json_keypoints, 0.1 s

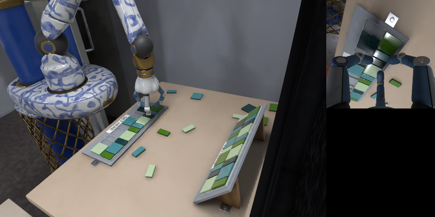R 381 99 37, -6 1 -100, 100 0 -6, 37, tips 0 -27 132, 23 13 133, -24 13 133. Base. Camera 865 -470 523, -50 67 -55, 84 53 -12
{"arm": {"points": [388.9, 97.7, 156.5, 352.9, 98.7, 38.5, 410.1, 98.7, 35.0], "thumb": [0.0, -26.6, 132.4], "index": [22.7, 13.5, 132.5], "middle": [-23.6, 13.4, 132.6]}, "base": [0.0, 0.0, 0.000]}

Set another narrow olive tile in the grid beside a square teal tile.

{"arm": {"points": [418.1, 74.9, 166.8, 384.1, 76.9, 48.1, 442.3, 75.6, 45.7], "thumb": [0.0, -26.8, 132.3], "index": [22.9, 13.7, 132.5], "middle": [-23.9, 13.6, 132.6]}, "base": [0.1, -0.1, 0.000]}
